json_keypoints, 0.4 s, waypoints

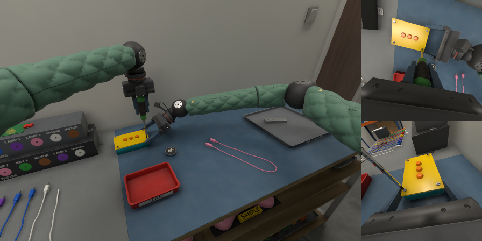R 911 25 33, 13 87 -47, 99 -15 -1, 100. L 865 34 186, 0 0 -100, -15 -99 0, 29. Base. Camera 267 210 487, 74 -44 -51, -53 -85 -4
{"right": {"points": [895.6, -79.8, 89.2, 852.2, 34.1, 33.2, 970.5, 15.7, 32.2]}, "left": {"points": [865.0, 33.0, 306.4, 860.9, 9.1, 186.3, 868.2, 57.9, 186.5]}, "base": [0.0, 0.0, 0.000]}

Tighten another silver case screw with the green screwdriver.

{"right": {"points": [895.6, -79.7, 89.1, 858.1, 33.4, 33.2, 964.8, 16.8, 32.4]}, "left": {"points": [867.3, 26.5, 306.4, 878.0, 16.1, 186.4, 856.5, 37.5, 186.4]}}
